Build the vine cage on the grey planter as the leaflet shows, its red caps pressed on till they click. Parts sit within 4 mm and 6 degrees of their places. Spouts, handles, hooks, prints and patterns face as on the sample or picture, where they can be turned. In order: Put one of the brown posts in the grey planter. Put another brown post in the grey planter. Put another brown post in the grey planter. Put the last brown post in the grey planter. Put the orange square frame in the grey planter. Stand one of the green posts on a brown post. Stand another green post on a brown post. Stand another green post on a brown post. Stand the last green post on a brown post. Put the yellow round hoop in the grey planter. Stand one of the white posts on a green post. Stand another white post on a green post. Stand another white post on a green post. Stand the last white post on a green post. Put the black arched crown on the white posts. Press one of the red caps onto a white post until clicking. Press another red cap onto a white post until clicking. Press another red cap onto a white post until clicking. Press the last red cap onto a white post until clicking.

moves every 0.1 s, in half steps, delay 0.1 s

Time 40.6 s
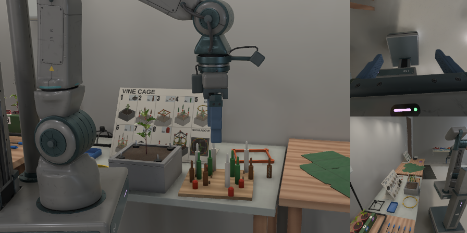C513 R517560470499600500496500400110e439471496

B504500509
B508500522
B514500535
R502500501 B518500546
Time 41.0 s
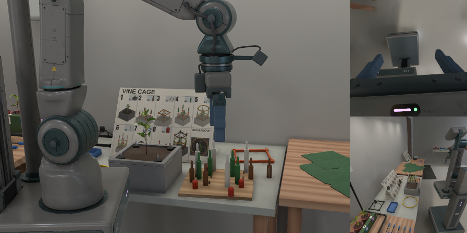C513 R520560473500600500499500400110e440471496

B523501556
R502500501 B527501566
B530502574
B532502579
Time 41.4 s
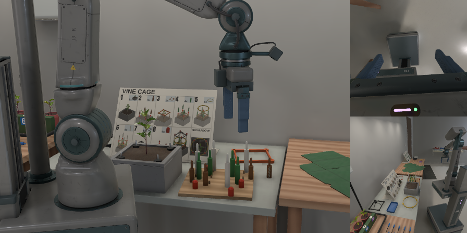C513 R532560489500600500515500401110e449471500

R501500503 B533503584
B535503586
B535503588
B535503585
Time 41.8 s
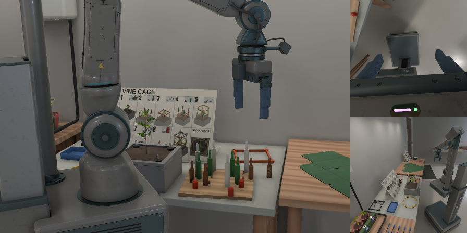C513 R545560517499600500537500407110e461471507

B534503583
B532503577
B530502571
B526502562
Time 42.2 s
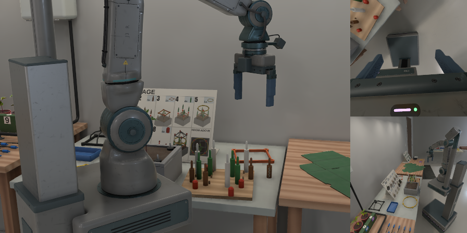C513 R550560543499600500555500417110e472471518

B522502553
R499500497 B518501543
B514501531
B509501519
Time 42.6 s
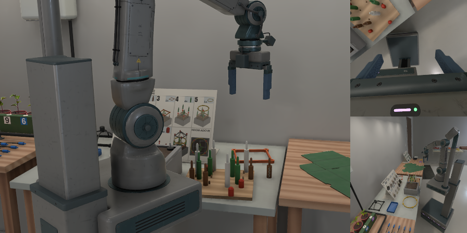C513 R551560564499600500568500427110e478471527

R501498498
hold
hold
hold
